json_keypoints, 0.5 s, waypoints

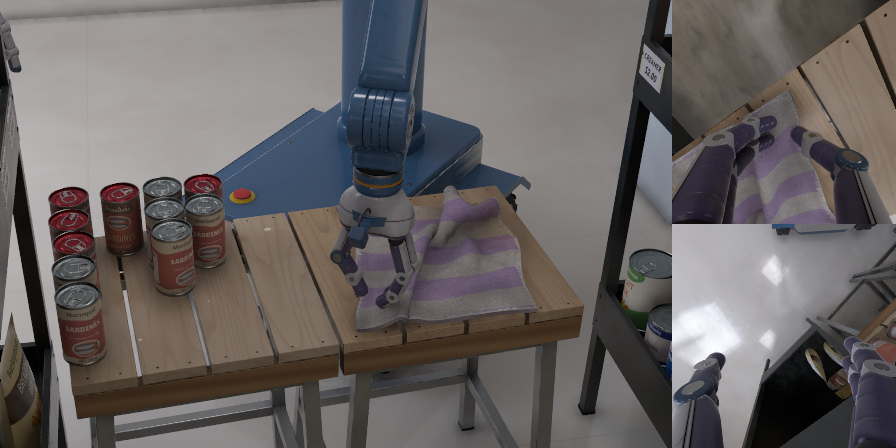R 660 -225 681, -1 0 -100, 0 100 0, 126, tips 0 -75 146, 12 74 147, -12 74 147. L 627 445 524, 3 2 -100, 20 -98 -1, 16, tips 0 16 145, 12 -16 147, -12 -18 148. Camera 1599 1037 1358, -70 -47 -54, -56 83 1
{"right": {"points": [660.4, -224.6, 801.5, 659.8, -297.8, 681.5, 659.8, -151.7, 681.4], "thumb": [0.0, -74.9, 145.6], "index": [11.5, 73.6, 146.7], "middle": [-11.5, 73.6, 146.7]}, "left": {"points": [622.7, 442.8, 644.1, 630.5, 427.3, 524.0, 623.2, 462.3, 524.3], "thumb": [0.0, 16.1, 145.4], "index": [11.5, -15.7, 147.2], "middle": [-11.5, -17.8, 148.4]}}

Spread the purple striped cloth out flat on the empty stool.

{"right": {"points": [659.5, -225.1, 802.1, 659.2, -298.1, 682.1, 659.2, -152.0, 682.1]}, "left": {"points": [538.3, 403.2, 690.8, 535.3, 386.3, 570.8, 540.5, 420.0, 570.8], "thumb": [0.0, 16.4, 145.5], "index": [11.5, -15.4, 147.0], "middle": [-11.5, -15.8, 146.4]}}
